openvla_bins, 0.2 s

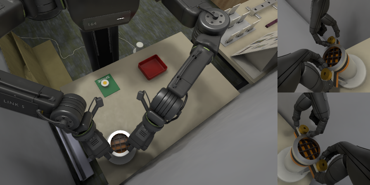R -120 180 520, -12 40 91, 65 73 -23, 30, tips 12 18 104, 20 61 105, 6 61 105, -8 35 51, -18 33 46. L -11 162 538, -9 41 91, 62 -69 37, 31, tips 13 -18 104, 20 -61 105, 5 -61 105, -8 -35 53, -18 -33 49. Base. Camera 722, 10 -42 -90

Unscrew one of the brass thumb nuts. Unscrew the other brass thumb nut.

129 128 128 120 160 197 95 128 128 128 128 128 128 128 128 128 128 129 129 128 128 128 128 128 128 120 159 198 98 128 128 128 128 128 128 128 128 128 127 128 129 128 128 129 128 128 128
